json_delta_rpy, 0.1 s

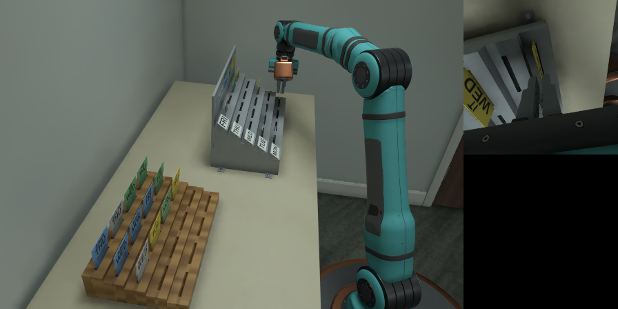R 386 -708 123, 0 14 -99, -100 6 0, 6. Base. Camera 473 739 812, 5 -82 -58, -99 -9 4

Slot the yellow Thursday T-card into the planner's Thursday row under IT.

{"arm": {"position": {"x": 0.6, "y": 15.4, "z": 10.8}, "grip": 0.07}}
